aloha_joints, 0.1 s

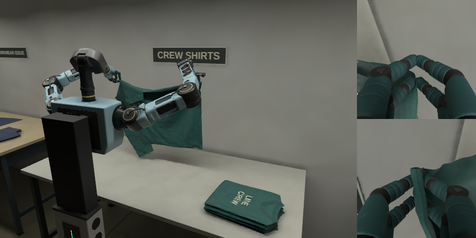R joints 139 62 -113 95 83 -61 -146, 620 -340 604, 82 0 -57, -57 -1 -82, 0, tips 18 -4 132, 19 9 132, -19 8 132, -19 -6 131. L joints 117 54 -87 97 -109 72 31, 626 255 599, 82 -1 -57, 55 -26 80, 0, tips 19 4 131, 19 -4 133, -19 -7 133, -19 4 132. Torso joints 829. Base. Camera -874 -880 865, 87 39 -30, 40 -92 -2
[2.045, 0.949, -1.521, 1.695, -1.905, 1.255, 0.532, 0.00, 0.019, 0.004, 0.131, 0.019, -0.004, 0.133, -0.019, -0.007, 0.133, -0.019, 0.004, 0.132, 2.419, 1.085, -1.979, 1.651, 1.456, -1.063, -2.542, 0.00, 0.018, -0.004, 0.132, 0.019, 0.009, 0.132, -0.019, 0.008, 0.132, -0.019, -0.006, 0.131, 0.829, 0.000, 0.000, 0.000]

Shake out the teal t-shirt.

[2.015, 0.923, -1.526, 1.643, -1.951, 1.189, 0.545, 0.00, 0.019, -0.022, 0.113, 0.019, 0.036, 0.099, -0.019, 0.035, 0.098, -0.019, -0.036, 0.099, 2.380, 1.060, -1.979, 1.611, 1.421, -0.993, -2.534, 0.00, 0.018, 0.024, 0.112, 0.019, -0.032, 0.101, -0.019, -0.032, 0.101, -0.019, 0.032, 0.102, 0.829, 0.000, 0.000, 0.000]
